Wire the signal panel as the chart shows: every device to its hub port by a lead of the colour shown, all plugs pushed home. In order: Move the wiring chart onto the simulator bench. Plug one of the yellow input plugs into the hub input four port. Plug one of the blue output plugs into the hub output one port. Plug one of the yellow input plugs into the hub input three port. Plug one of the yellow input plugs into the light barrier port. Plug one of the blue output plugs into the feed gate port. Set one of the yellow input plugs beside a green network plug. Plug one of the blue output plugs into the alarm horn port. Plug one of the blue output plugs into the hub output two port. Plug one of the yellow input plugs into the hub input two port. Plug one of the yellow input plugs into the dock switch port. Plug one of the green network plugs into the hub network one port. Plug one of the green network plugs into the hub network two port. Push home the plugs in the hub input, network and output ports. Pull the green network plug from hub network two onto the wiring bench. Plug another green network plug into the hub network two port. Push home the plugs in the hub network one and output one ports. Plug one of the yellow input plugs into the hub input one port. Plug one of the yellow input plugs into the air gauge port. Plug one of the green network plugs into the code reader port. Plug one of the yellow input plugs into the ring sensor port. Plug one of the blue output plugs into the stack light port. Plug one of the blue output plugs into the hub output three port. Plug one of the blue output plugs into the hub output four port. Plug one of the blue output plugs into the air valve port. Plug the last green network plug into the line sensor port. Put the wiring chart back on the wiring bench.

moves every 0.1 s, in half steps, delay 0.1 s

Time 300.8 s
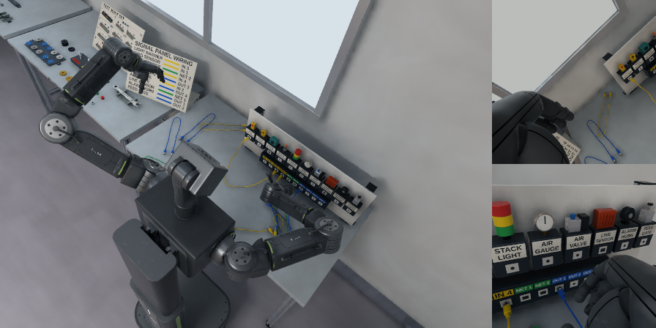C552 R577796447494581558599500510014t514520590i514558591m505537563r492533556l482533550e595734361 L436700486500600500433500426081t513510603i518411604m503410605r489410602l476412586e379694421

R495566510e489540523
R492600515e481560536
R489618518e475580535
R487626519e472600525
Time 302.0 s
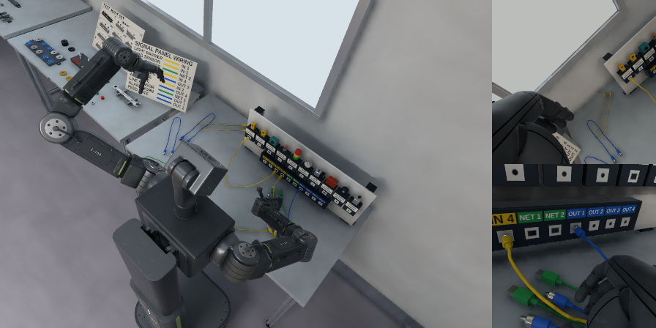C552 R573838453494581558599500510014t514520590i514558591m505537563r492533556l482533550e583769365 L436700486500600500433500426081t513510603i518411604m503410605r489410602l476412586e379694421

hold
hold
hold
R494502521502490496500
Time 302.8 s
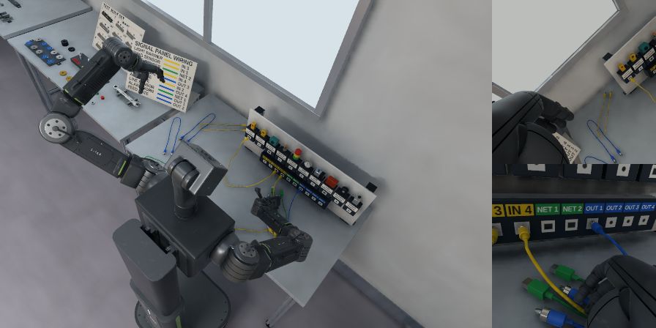C552 R572842459491581558598497519014t514520590i514558591m505537563r492533556l482533550e580772367 L436700486500600500433500426081t513510603i518411604m503410605r489410602l476412586e378694421

R495530518
R497528508501496499500
R498524504
hold
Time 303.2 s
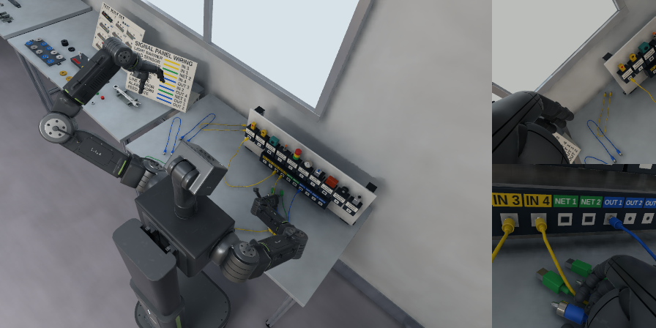C552 R571846462490581558597495524014t514520590i514558591m505537563r492533556l482533550e576774370 L436700486500600500433500426081t513510603i518411604m503410605r489410602l476412586e378694421

hold
Ri500500501
Rr500501500
hold
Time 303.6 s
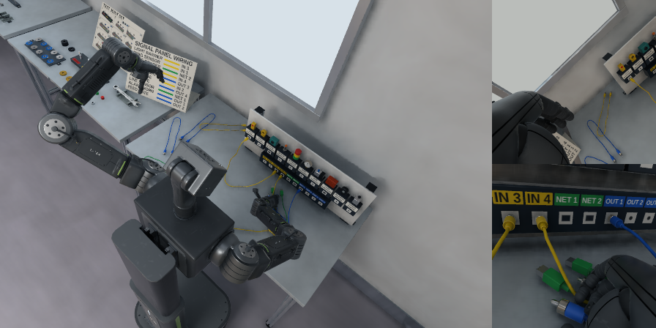C552 R571846462491581558597494524014t514520590i514558591m505537562r492533556l482533550e576775371 L436700485500600500433500426081t513510603i518411604m503410605r489410602l476412586e379694421

hold
hold
hold
R501510501
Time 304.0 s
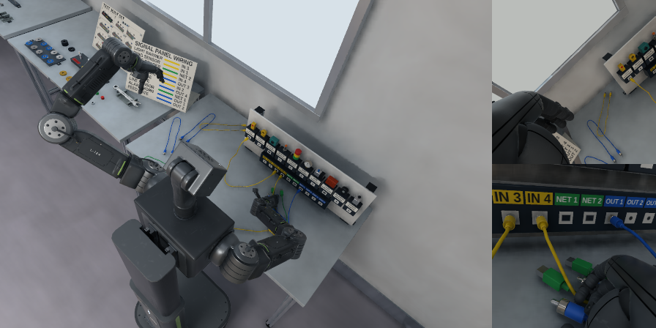C552 R571847462491581558597494524014t514520590i514558591m505537562r492534555l482533550e575775371 L436700485500600500433500426081t513510603i518411604m503410605r489410602l476412586e379694421

R504510502t500503500i500498501
Rt500505500i500496501
Ri500496501
Ri501495500
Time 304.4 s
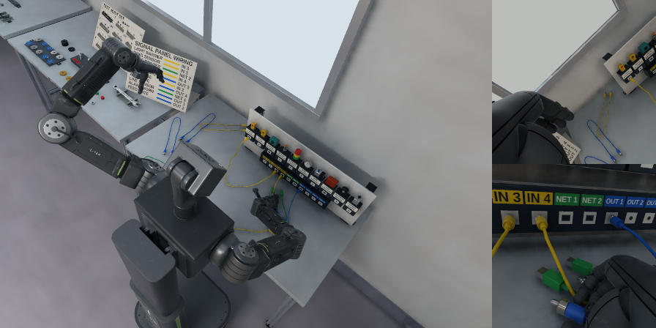C552 R571847462491581558597494524010t514523591i514555591m505537562r491534555l482533550e575775371 L436700485500600500433500426081t513510603i518411604m503410605r489410602l476412586e379694421

Rt501502500i501495500
hold
Rt500502500
Rt500503500i500501500
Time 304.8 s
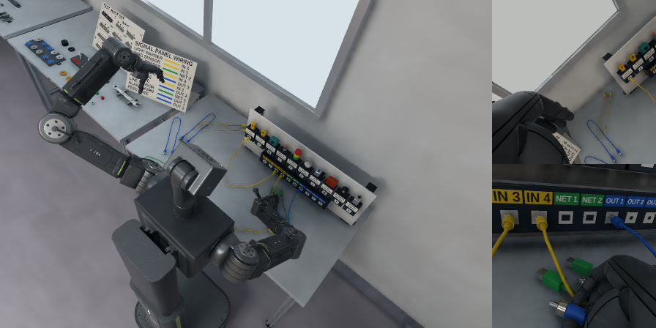C552 R572847462491581558597494524005t515526591i515551592m505537562r491534555l482533550e575775371 L436700485500600500433500426081t513510603i518411604m503410605r489410602l476412586e379694421

hold
Rt500501499i500497499
Rt500504497i501492497m500500498r500500498l500501498
Rt501508495i502489495m500500497l501500498
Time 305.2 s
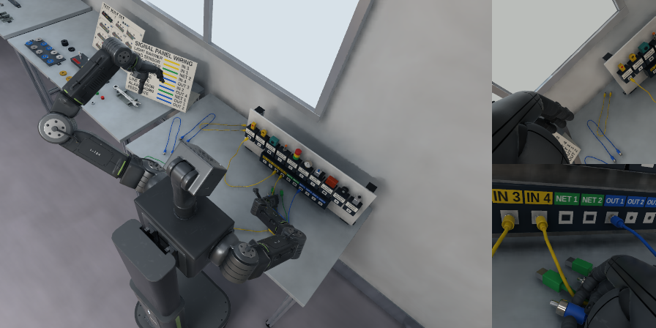C552 R572847462491581558597494524004t515527590i515551591m505537562r491534556l482533550e575775371 L436700485500600500433500426081t513510603i518411604m503410605r489410602l476412586e379694421

Rt501509495i502490495r500500497l501500498
Rt501509496m500500497l501500498
Ri501491496r500500498
Rm500500497r500500498l500500498
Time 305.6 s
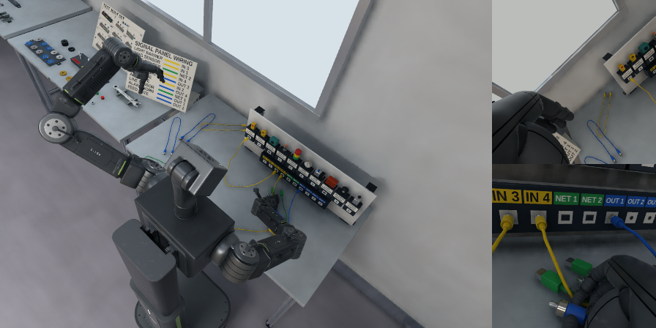C552 R572847462491581557597494524002t515528590i516549591m505537558r491534553l483533547e575775371 L436700485500600500433500426081t513510603i518411604m503410605r489410602l476412586e379694421

Ri501490495r500500498l500500498
hold
Rt501509496m500500498r500500498l500500498
R496506498
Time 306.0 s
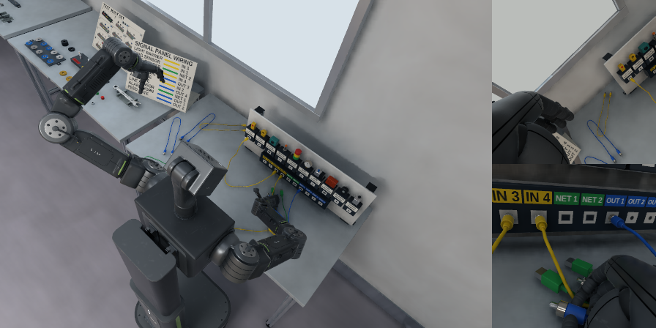C552 R572847462490581557597494525002t515528590i515549591m505537556r491534551l482533546e576775371 L436700485500600500433500426081t513510603i518411604m503410605r489410602l476412586e379694421

hold
Rm500501498r500501498l500501499
hold
hold
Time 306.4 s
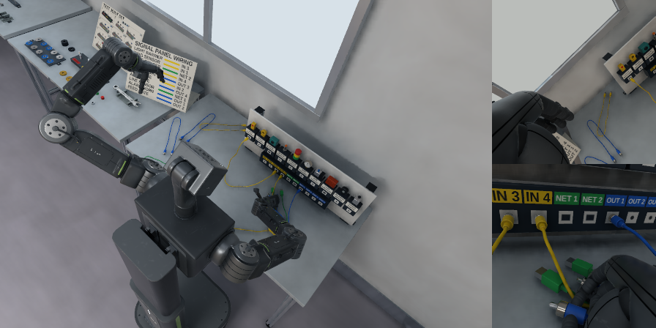C552 R572847462490581557597494525002t515528590i515549591m505537553r491535550l481533544e576775371 L436700486500600500433500426081t513510603i518411604m503410605r489410602l476412586e379694421

Rr500501498l500501499
hold
hold
hold
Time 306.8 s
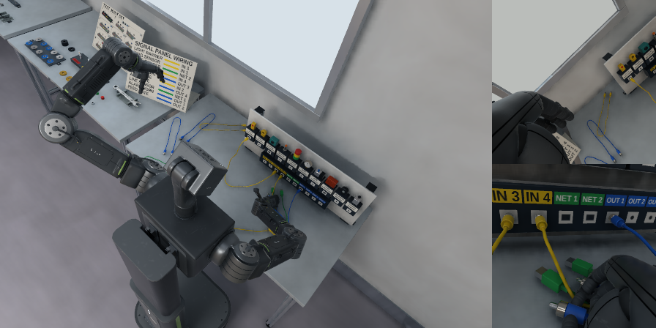C552 R572847462490581558597494525002t515528590i515549591m505538553r491536549l481535543e576775371 L436700486500600500433500426081t513510603i518411604m503410605r489410602l476412586e379694421

hold
hold
hold
hold
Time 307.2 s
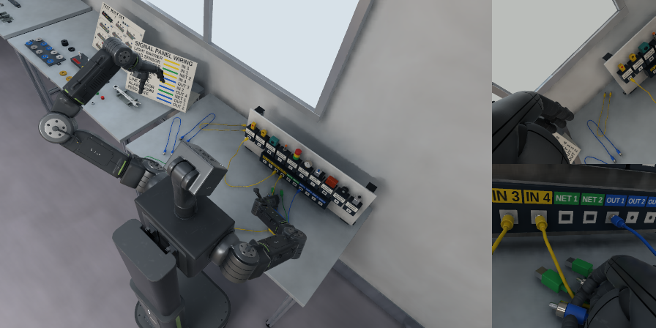C552 R572847462490581558597494525002t515528590i515549591m505538553r491536548l481535543e576775371 L436700486500600500433500426081t513510603i518411604m503410605r489410602l476412586e379694421

Rt501510495i502489494r500500498e491522487
Rt501511495e482546471
Re469566456
R496504498i502488494e455578449
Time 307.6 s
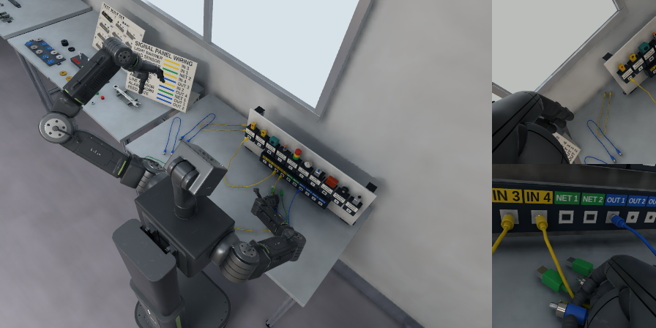C552 R572847463490581557597494525002t515528590i515549591m505538553r491536548l481535543e575777370 L436700486500600500433500426081t513510603i518411604m503410605r489410602l476412586e379694421

Re444582448
Re434582452
Re425578457
Re414572464
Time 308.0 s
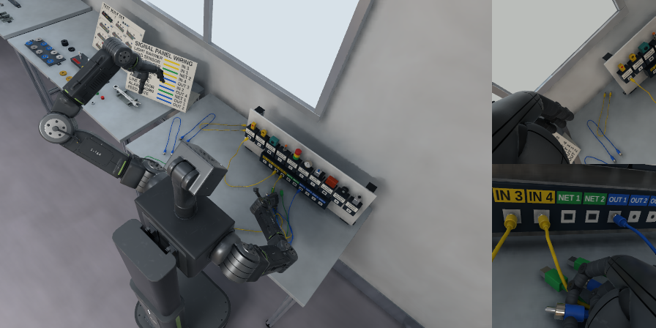C552 R571847463489581557597495525002t514528591i521548591m505538553r491536547l481535543e568788362 L436700485500600500433500426081t513510603i518411604m503410605r489410602l476412586e379694421

R504504496t502513493e405568472
Re399560480
Re393554488
Re391544495
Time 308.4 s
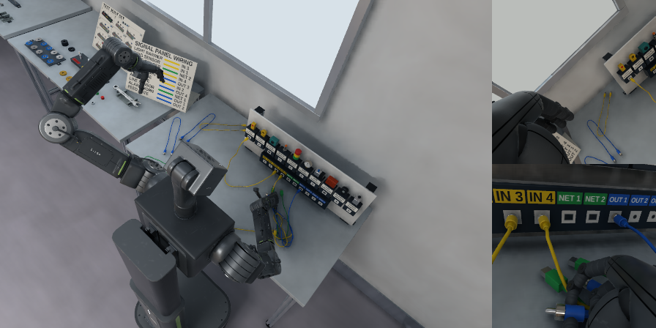C552 R571847463489581558597496525002t513528591i521547591m505538553r491536547l481535543e556798358 L436700486500600500433500426081t513510603i518411604m503410605r489410602l476412586e379694421

R505492490
R505476488
R510444475e503506470
R514412458503500500500e540498451
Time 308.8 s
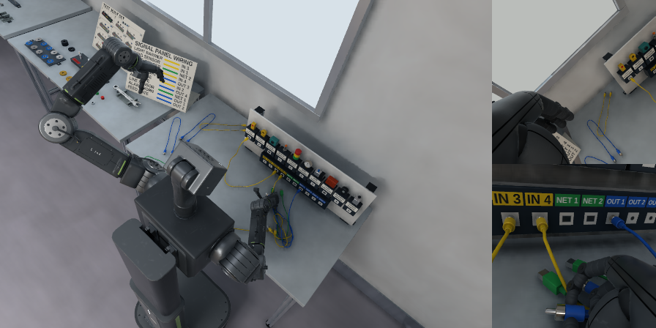C552 R571845462489581558597495525002t513528591i521547591m505538553r491536547l481535543e543804357 L436700486500600500433500425081t513510603i518411604m503410605r489410602l476412586e379694421

R521400439509492508500t503510495i496492496e554498425
R524406425519482515500t503511494i496491495
R528416420526474523500t504512493i497489494
R529422415530470527500t503513493i500488493
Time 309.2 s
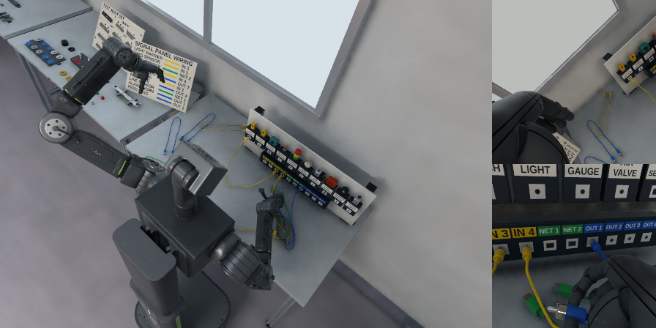C552 R574832454483577561596498529002t513528591i517548592m505538553r491536547l481535543e549804347 L436700486500600500433500426081t513510603i518411604m503410605r489410602l476412586e379694421

R529424415529468530500
R529426415528466531500
R529426415526464533500
R528426417526464533500
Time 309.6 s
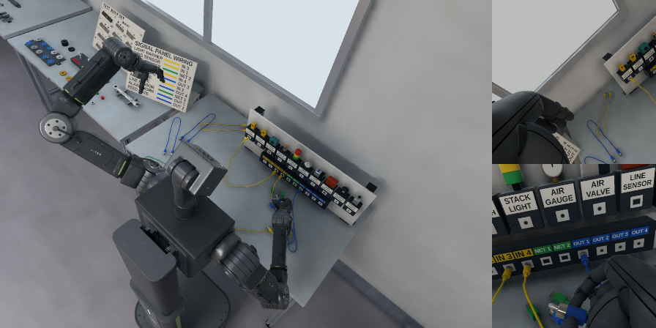C552 R578820442462564567590506544002t513528591i516548592m505538553r491536547l481535543e561799330 L436700486500600500433500426081t513510603i518411604m503410605r489410602l476412586e379694421

R529428418525464534500
R530430420522464534500
R533432420521466535500e572384431
R537430424519468534500e538422443
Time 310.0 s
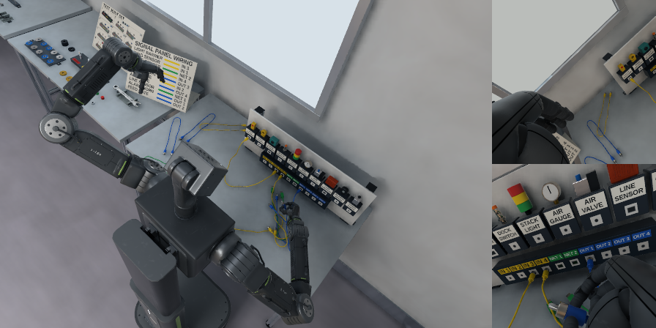C552 R580810430440548564577514562002t513528590i516548592m505538553r491536547l481535543e576783315 L437700485500600500433500426081t513510603i518411604m503410605r489410602l476412586e379694421

R534424433519470534500e508462458
R526416442521470532500e496488471
R518406454522476528500e496492477
R511400464521484524500
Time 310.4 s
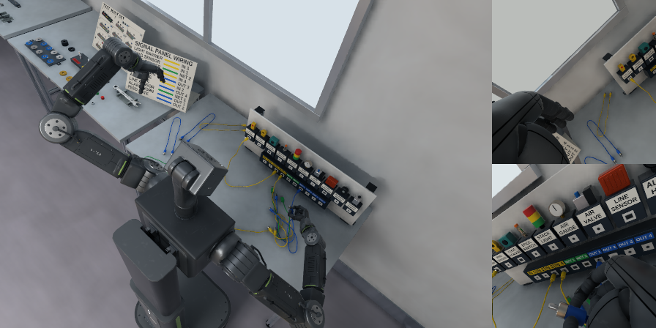C552 R585799420424531557564521574002t513528590i516548592m505538553r491536547l481535543e581773307 L437700485500600500433500426081t513510603i518411604m503410605r489410602l476412586e379694421

R509394476520492520500
R505392485517496517500
R501392492516498515500
R500392494516498515500
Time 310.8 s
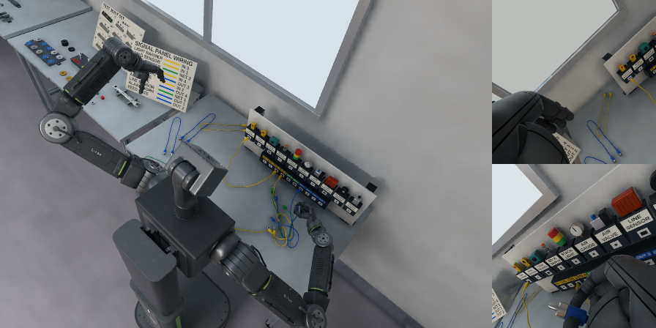C552 R586783416419517556558519579002t513528590i516548592m505538553r491536547l481535543e581771304 L437700485500600500433500426081t513510603i518411604m503410605r489410602l476412586e379694421

R497390497515498514500
R499384499513500512500
R499376499509500508500
R499370499e527442497
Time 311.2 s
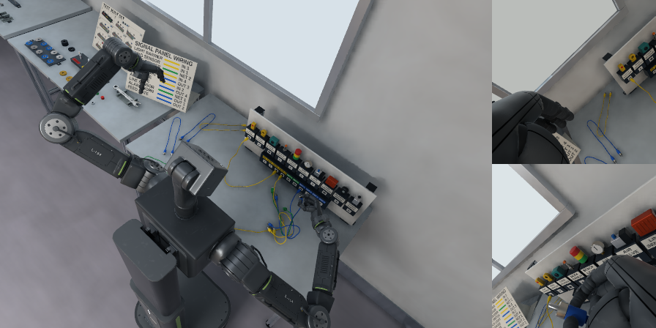C552 R586766416418507556557517580002t513528590i516548592m505538553r491536547l481535543e583767303 L437700485500600500433500426081t513510603i518411604m503410605r489410602l476412586e379694421

R497362497e530434500
R497360497e530432503
R499358496
R497358497
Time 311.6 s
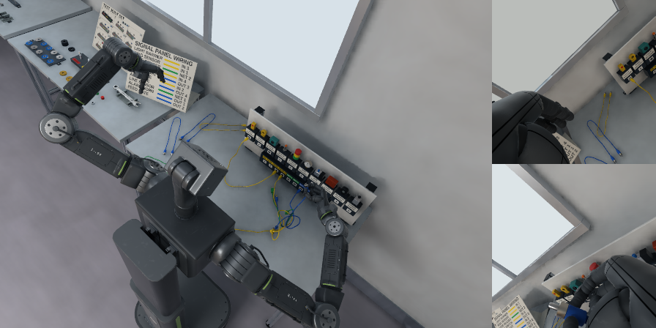C552 R586745416418506556556517581002t513528590i516548592m505538553r491536547l481535543e587758303 L437700485500600500433500425081t513510603i518411604m503410605r489410602l476412586e379694421

R497358497
R499358499
R499366499
R497378497
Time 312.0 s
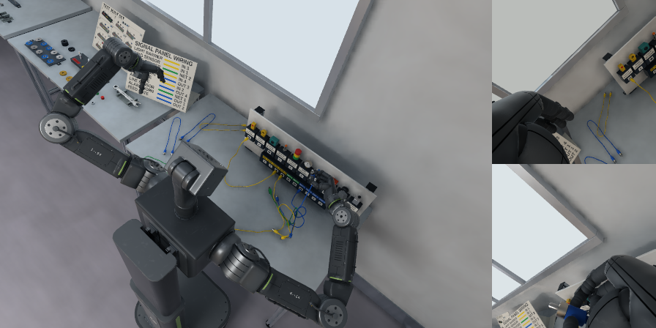C552 R586724416418506556556517581002t513528590i516548592m505538553r491536547l481535543e591750306 L437700485500600500433500425081t513510603i518411604m503410605r489410602l476412586e379694421

R499392496t501512494i502487492
R499400496
R497406497
R497408497
